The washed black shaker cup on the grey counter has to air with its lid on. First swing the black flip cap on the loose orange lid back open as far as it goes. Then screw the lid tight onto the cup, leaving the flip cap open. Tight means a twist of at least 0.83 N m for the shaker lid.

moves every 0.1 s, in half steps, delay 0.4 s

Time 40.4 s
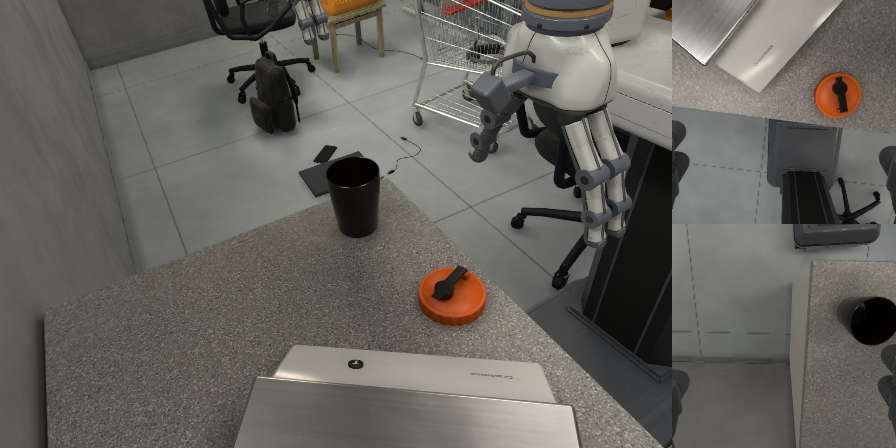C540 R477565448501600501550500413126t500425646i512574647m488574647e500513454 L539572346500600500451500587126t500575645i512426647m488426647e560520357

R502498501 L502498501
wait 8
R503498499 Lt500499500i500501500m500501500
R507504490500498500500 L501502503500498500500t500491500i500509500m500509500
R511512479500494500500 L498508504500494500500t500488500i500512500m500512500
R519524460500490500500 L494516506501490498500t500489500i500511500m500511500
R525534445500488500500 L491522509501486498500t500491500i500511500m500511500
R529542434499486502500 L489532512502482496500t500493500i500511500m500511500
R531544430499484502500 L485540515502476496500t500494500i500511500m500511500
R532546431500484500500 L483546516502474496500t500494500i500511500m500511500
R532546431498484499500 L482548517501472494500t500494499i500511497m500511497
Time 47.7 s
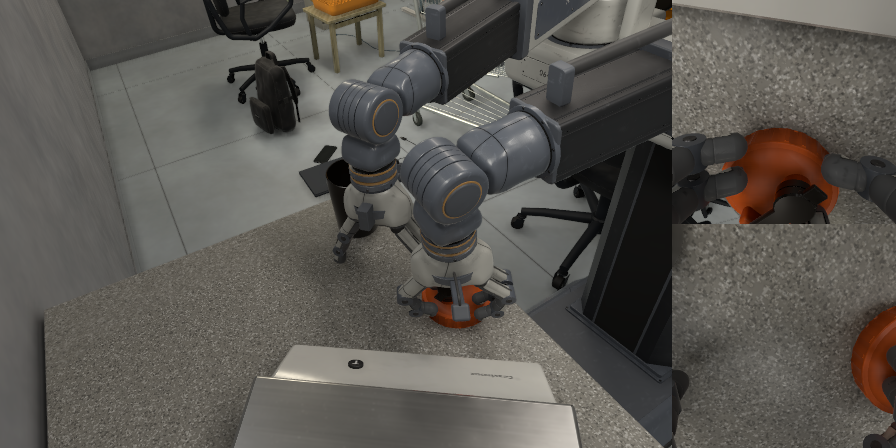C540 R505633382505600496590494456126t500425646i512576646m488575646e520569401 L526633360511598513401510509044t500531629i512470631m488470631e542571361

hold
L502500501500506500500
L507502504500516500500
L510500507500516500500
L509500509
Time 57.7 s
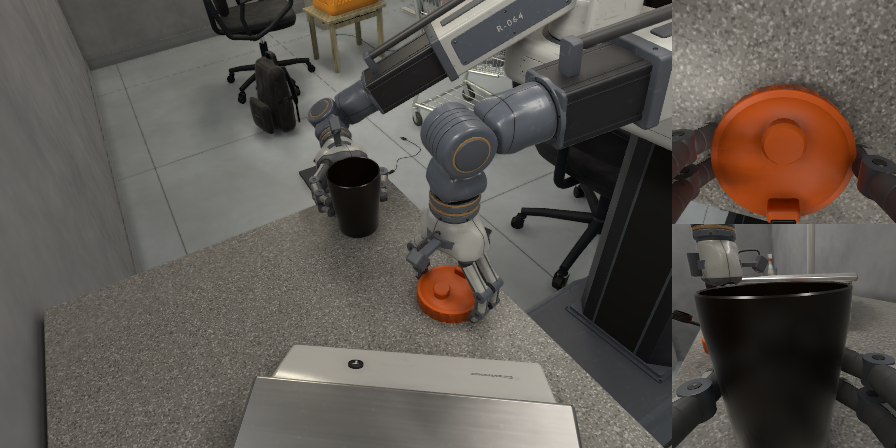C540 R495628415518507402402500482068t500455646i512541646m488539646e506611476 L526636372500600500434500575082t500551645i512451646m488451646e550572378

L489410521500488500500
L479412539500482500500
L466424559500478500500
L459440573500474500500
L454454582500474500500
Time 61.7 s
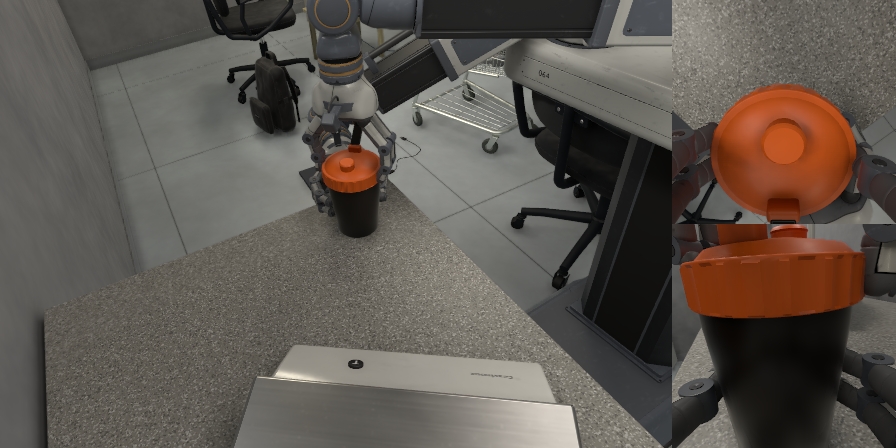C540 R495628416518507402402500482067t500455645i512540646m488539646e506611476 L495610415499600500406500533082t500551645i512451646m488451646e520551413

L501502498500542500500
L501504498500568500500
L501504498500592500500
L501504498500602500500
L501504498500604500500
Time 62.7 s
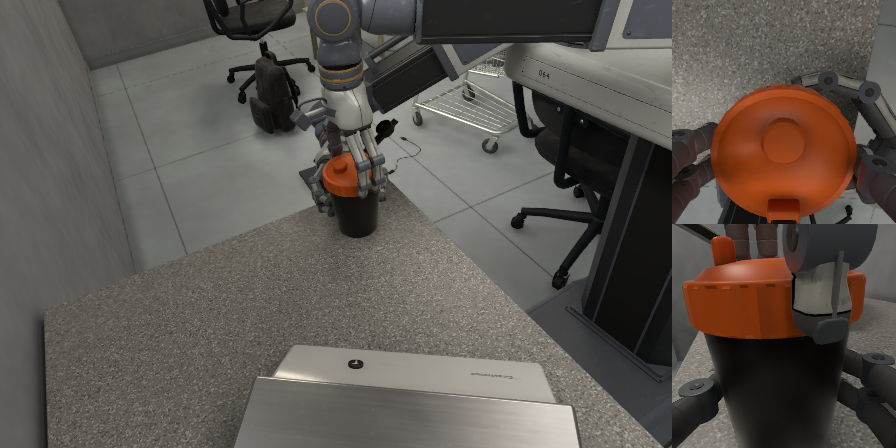C540 R495628416517507402402500482067t500456645i512541646m488539646e506611476 L495612415500600500471500596082t500551645i512451646m488452646e520552412

L499504497499606502500
L499504497499606502500
L500504500500604500500
L500504500500604500500
L500504500499606502500
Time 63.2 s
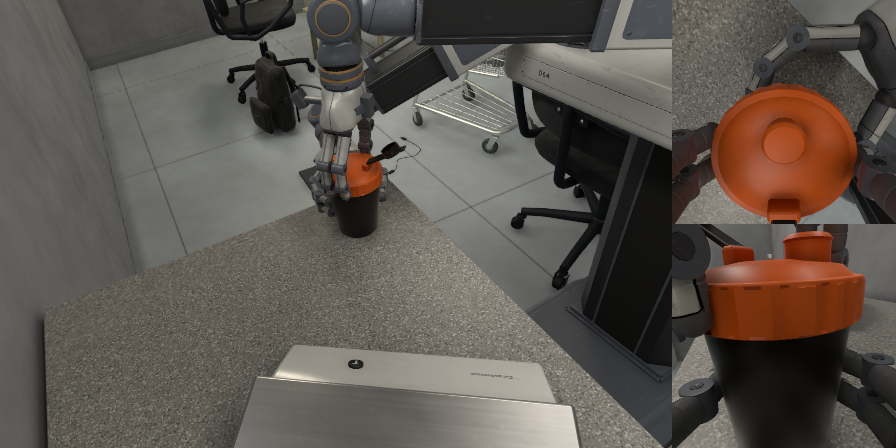C540 R495628416517507402402500482067t500456645i512541646m488539646e506611476 L495612415500600500561500579082t500551645i512452646m488452646e520552412

L500504500499606502500
L500504500500604500500
L500504500500604500500
L500504500499606502500
L500506500499606502500
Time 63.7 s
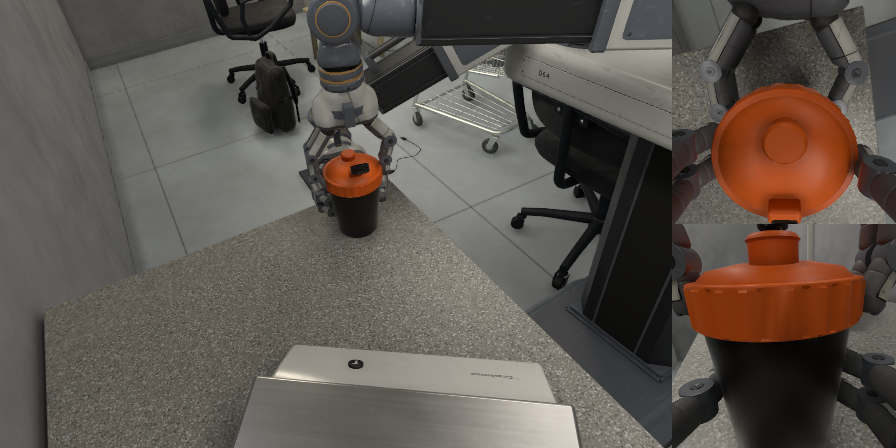C540 R495628416518507402402500482067t500456645i512540646m488539646e506611476 L495612414500600500600500496082t500551645i512452646m488452646e520553412

L500506500500604500500
L500508500500604500500
L500510500500604500500
L502510501500594500500
L500512500500582500500
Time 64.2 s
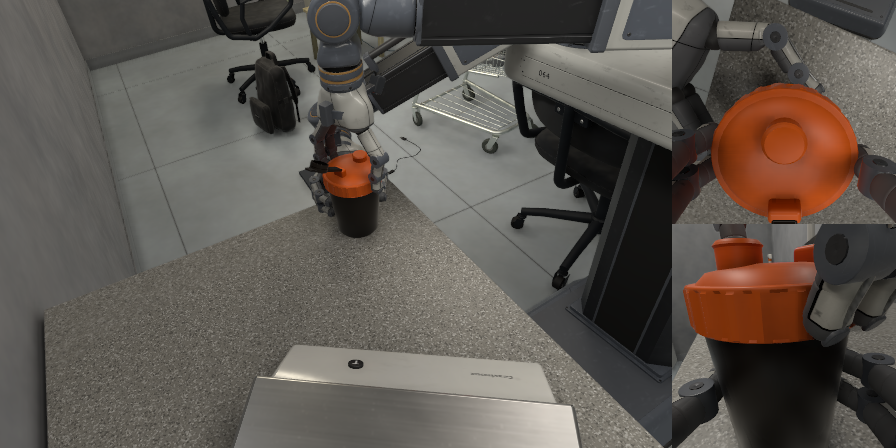C540 R495628416517507402402500483067t500456645i512541646m488539646e506611476 L495612415500600500554500416082t500551645i512452646m488452646e520553412

L500512500499566502500
L501512498499554502500
L501512498500538500500
L501510498498526499500
L500510500498518499500
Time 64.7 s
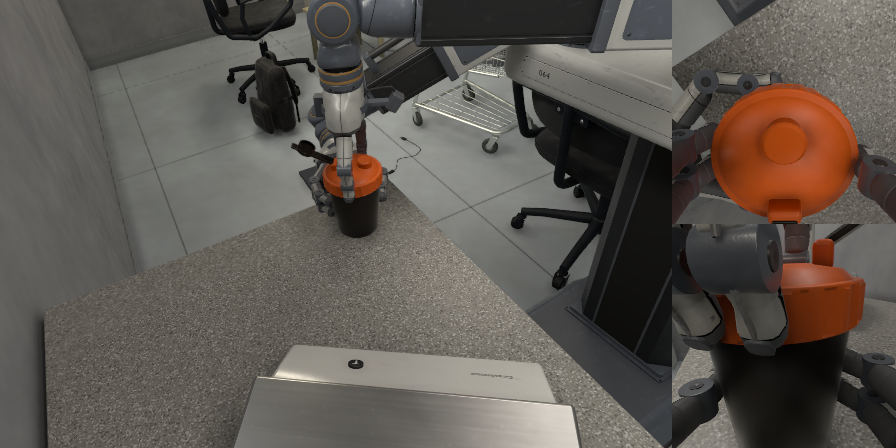C540 R495628416517507402402500483067t500456645i512541646m488539646e506612476 L495613415500600500475500403082t500551645i512452646m488452646e520553412

hold
hold
L503508499t500472497i500523498m500522498
Rt500528495i500480497m500480497 L503506499t500491500i500508500m500508500
Rt500510500i500493500m500493500 L501502498t500501500i500499500m500499500
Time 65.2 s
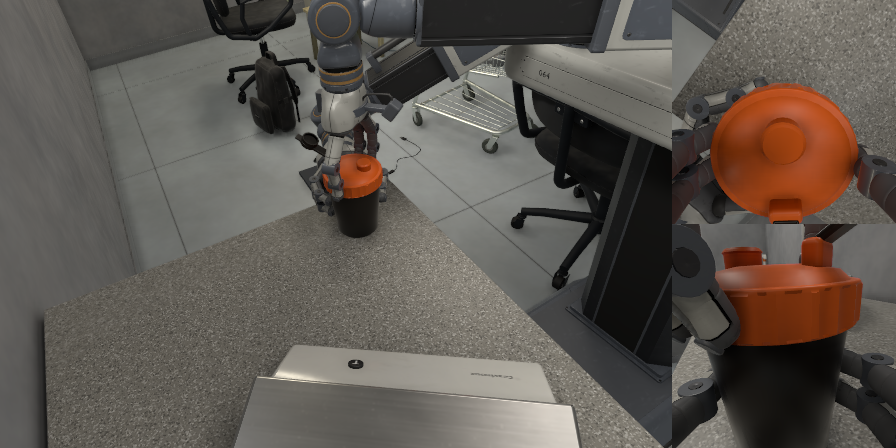C540 R494628415514507401401500486067t500455646i512539645m488537646e508611476 L495613415500600500454500411082t500551645i512452646m488452646e520553412

Rt500499500i500501500m500501500 L500498500t500502500i500498500m500498500
Rt500498500i500502500m500502500 Lt500503500i500498500m500497500
Rt500497500i500503500m500503500 L503496499t500504500i500497500m500496500
Rt500497500i500504500m500504500 L503490499t500511500i500489500m500488500
R501498503t500488499i500514500m500515500 L503480499t500512500i500486500m500487500
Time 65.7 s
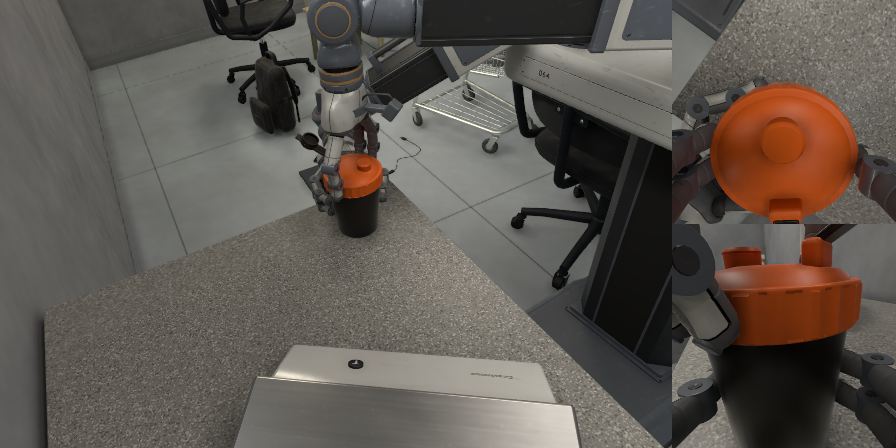C540 R495628415515507401401500485068t500453646i512540646m488538646e507611476 L495613415500600500453500412085t500552645i512449646m488451646e520553412

R498496512t500486500i500518501m500519501 L503456499t500509500i500490500
R498494526t500491500 L503432499i500496500
R495490547i500508500 L502416501t500501500
R492486566 L502414501
R488486573 L504430502
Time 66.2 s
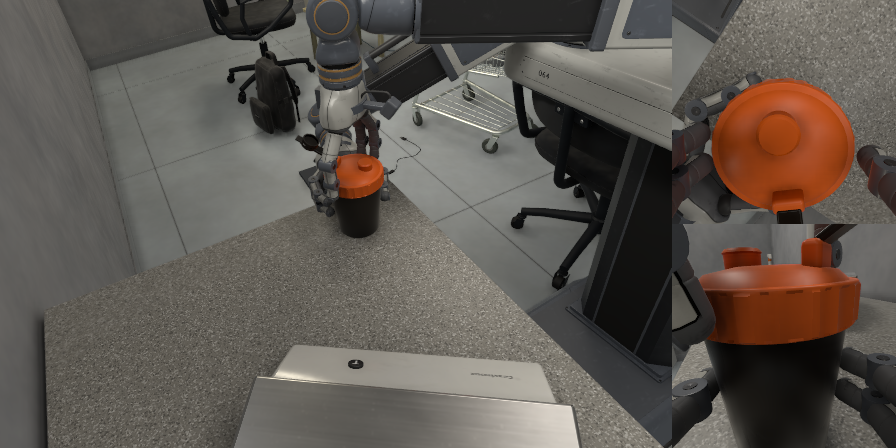C540 R495628416517507402402500483086t500445646i512549646m488548646e506611477 L495610415500600500451500413108t500563645i512437646m488439646e520549413

R489486571 L504452500
R491490554 L503474499
R495492536
R500494516
R502496505
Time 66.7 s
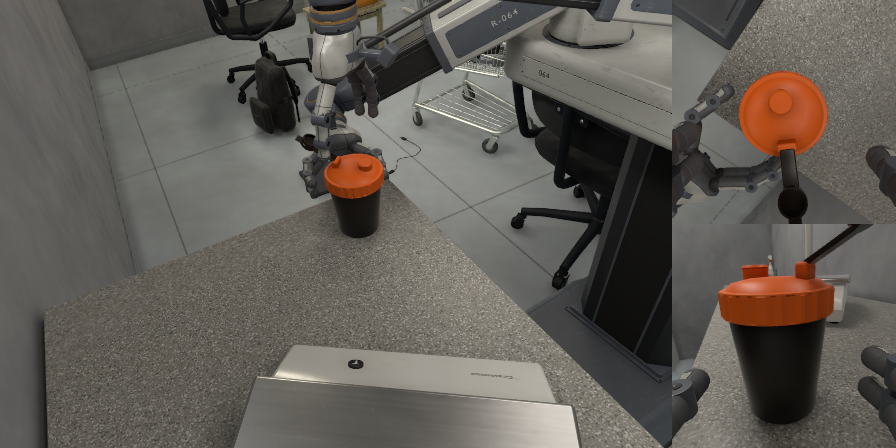C540 R492626431517507402402500483103t500439646i512560646m488559647e503609490 L495591415500600500451500413113t500566645i512436646m488436646e520534413

hold
hold
hold
hold
R502498496
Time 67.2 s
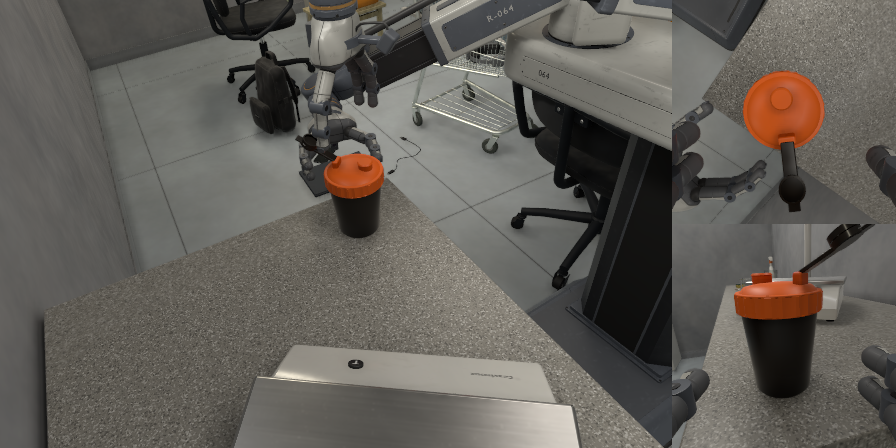C540 R491625438517507402402500482103t500439646i512560646m488560647e502609494 L495589415500600500451500413113t500566645i512436646m488436646e520533413

hold
hold
R503498499
hold
hold
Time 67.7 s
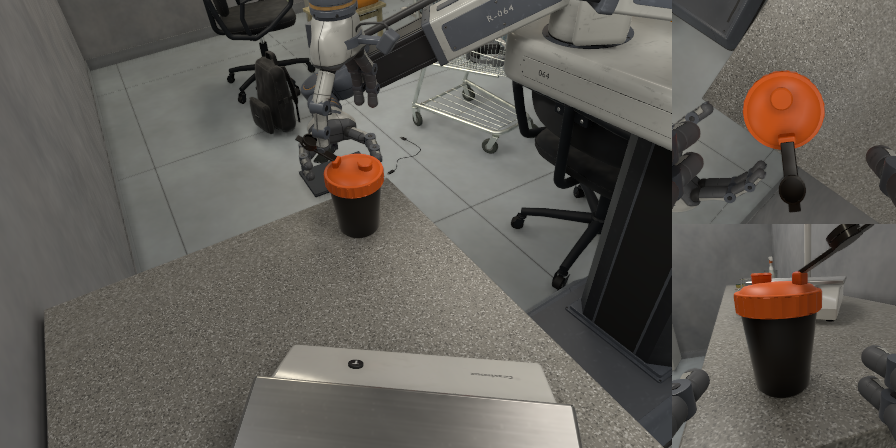C540 R491625438518507402402500482103t500439646i512560646m488560647e502609494 L495589415500600500451500413113t500566645i512436646m488436646e520533413

hold
hold
hold
hold
hold
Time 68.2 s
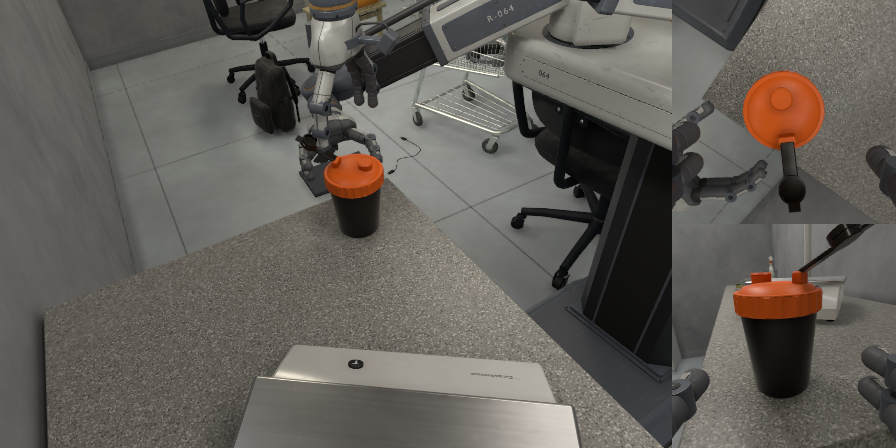C540 R491625437518507402402500482103t500439646i512560646m488560647e502609494 L495589415500600500451500413113t500566645i512436646m488436646e520533413

hold
hold
hold
hold
hold
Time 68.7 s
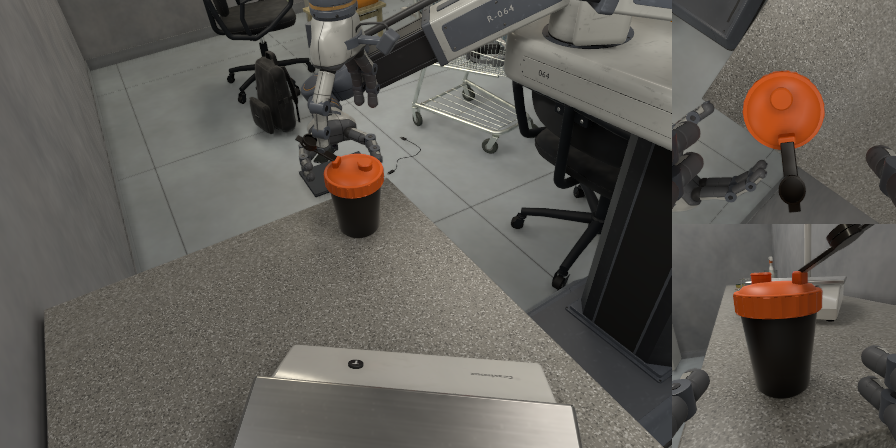C540 R491625437518507402402500482103t500439646i512560646m488560647e502609494 L495589415500600500451500413113t500566645i512436646m488436646e520533413

hold
hold
hold
hold
hold
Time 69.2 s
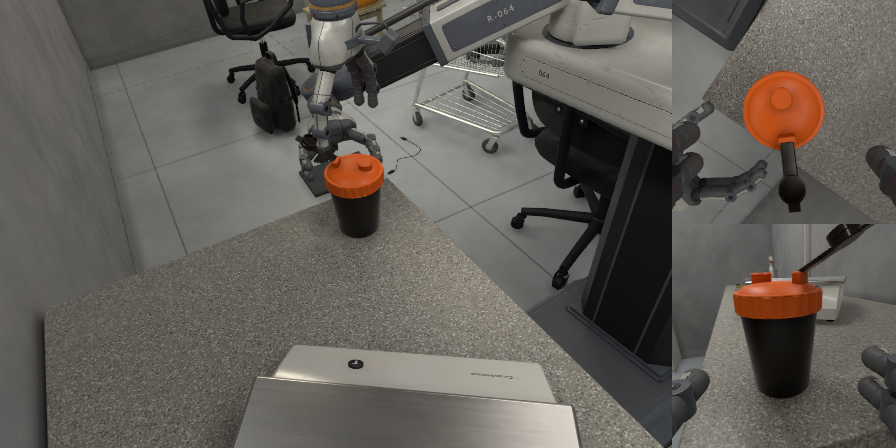C540 R491625437518507402402500482103t500439646i512560646m488560647e502609494 L495589415500600500451500413113t500566645i512436646m488436646e520533413

done
